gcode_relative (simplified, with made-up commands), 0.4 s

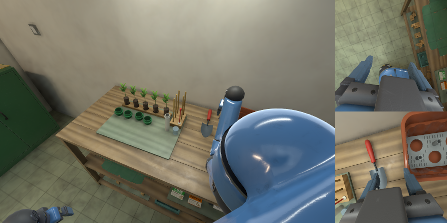R 355 -683 151, 18 -35 -92, -90 -43 -1, 64. L 466 219 22, 26 0 -97, 0 -100 0, 94. Base. Camera 95 -52 737, 57 -46 -68, -62 -78 0

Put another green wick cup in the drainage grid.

T1 G91 G1 X67.4 Y69.1 Z-0.5 A-1.1 B-0.7 C8.8 S64.0
